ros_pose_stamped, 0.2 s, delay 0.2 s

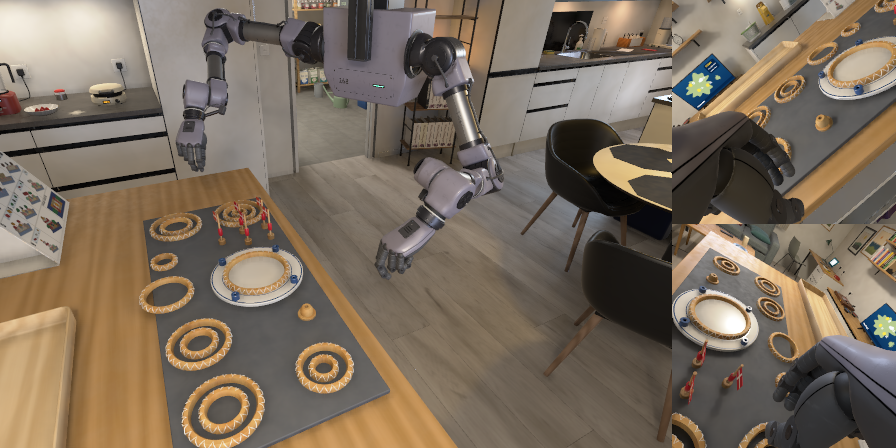R 430 -369 1083, 0 0 -100, 84 55 0, 19, tips 15 30 124, 22 64 125, 5 64 125, -11 40 67, -27 38 60. L 485 335 1017, 3 -2 -100, -80 59 -3, 22, tips 15 -28 125, 22 -66 126, 5 -66 125, -11 -40 66, -27 -38 59. Base. Camera 1159 618 1583, -71 -47 -53, -55 83 1
right_pose: {position: {x: 0.4298, y: -0.3690, z: 1.0830}, orientation: {x: 0.475, y: 0.880, z: 0.001, w: 0.000}}
right_gripper: {position: 0.0194}
right_thumb: {thumb_x: 0.0152, thumb_y: 0.0296, thumb_z: 0.1239}
right_index: {index_x: 0.0220, index_y: 0.0642, index_z: 0.1250}
right_middle: {middle_x: 0.0050, middle_y: 0.0638, middle_z: 0.1249}
right_ring: {ring_x: -0.0113, ring_y: 0.0399, ring_z: 0.0666}
right_little: {little_x: -0.0271, little_y: 0.0378, little_z: 0.0598}
left_pose: {position: {x: 0.4852, y: 0.3353, z: 1.0174}, orientation: {x: -0.451, y: 0.892, z: -0.015, w: 0.007}}
left_gripper: {position: 0.0225}
left_thumb: {thumb_x: 0.0154, thumb_y: -0.0281, thumb_z: 0.1250}
left_index: {index_x: 0.0221, index_y: -0.0657, index_z: 0.1257}
left_middle: {middle_x: 0.0050, middle_y: -0.0655, middle_z: 0.1253}
left_ring: {ring_x: -0.0113, ring_y: -0.0402, ring_z: 0.0657}
left_little: {little_x: -0.0271, little_y: -0.0377, little_z: 0.0591}
base: {forward: 0.0000, left: 0.0000, turn_left: 0.000}

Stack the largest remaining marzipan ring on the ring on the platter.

right_pose: {position: {x: 0.4264, y: -0.3699, z: 1.0825}, orientation: {x: 0.461, y: 0.887, z: 0.001, w: -0.001}}
right_gripper: {position: 0.0197}
right_thumb: {thumb_x: 0.0153, thumb_y: 0.0293, thumb_z: 0.1238}
right_index: {index_x: 0.0219, index_y: 0.0644, index_z: 0.1251}
right_middle: {middle_x: 0.0050, middle_y: 0.0640, middle_z: 0.1250}
right_ring: {ring_x: -0.0113, ring_y: 0.0392, ring_z: 0.0661}
right_little: {little_x: -0.0269, little_y: 0.0380, little_z: 0.0598}
left_pose: {position: {x: 0.4697, y: 0.3998, z: 1.0346}, orientation: {x: -0.535, y: 0.845, z: -0.001, w: -0.001}}
left_gripper: {position: 0.0228}
left_thumb: {thumb_x: 0.0153, thumb_y: -0.0282, thumb_z: 0.1250}
left_middle: {middle_x: 0.0050, middle_y: -0.0654, middle_z: 0.1253}
left_ring: {ring_x: -0.0115, ring_y: -0.0402, ring_z: 0.0658}
left_little: {little_x: -0.0272, little_y: -0.0379, little_z: 0.0586}
base: {forward: 0.0001, left: -0.0003, turn_left: 0.000}
